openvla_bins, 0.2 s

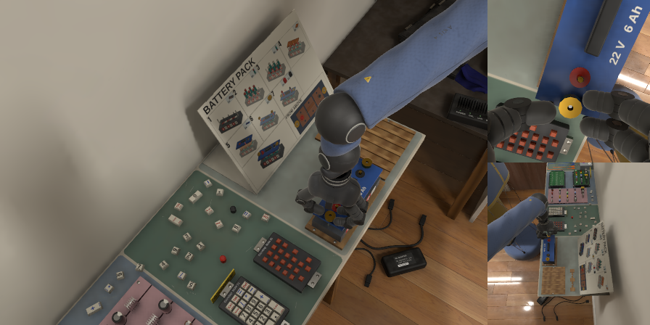R 204 124 1086, 9 54 84, 94 24 -25, 25, tips 0 -24 159, 15 23 161, -15 23 160. Base. Camera 1092, -9 -54 -83

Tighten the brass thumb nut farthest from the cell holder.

128 132 133 128 128 128 41 128 128 128 128 128 128 128 128 128 128 128 128
